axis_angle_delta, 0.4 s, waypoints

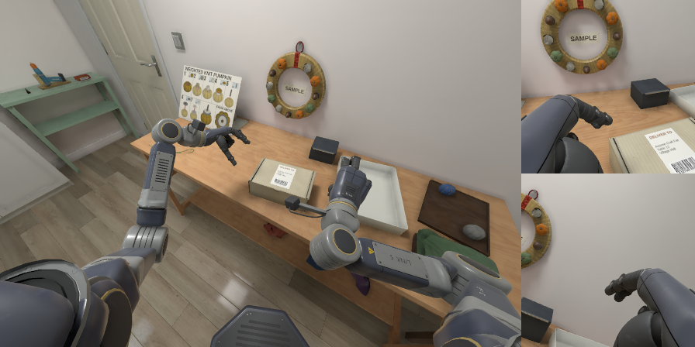R 476 -172 1032, 74 -20 -64, 56 -33 76, 90, tips 15 -6 125, 24 99 126, 7 99 125, -10 41 66, -22 39 60. L 595 145 1006, 0 -64 -77, -94 27 -22, 88, tips 15 6 125, 23 -95 127, 6 -99 125, -10 -40 66, -21 -39 59. Base. Camera 114 10 1397, 69 9 -72, 12 -99 0

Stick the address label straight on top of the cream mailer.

done
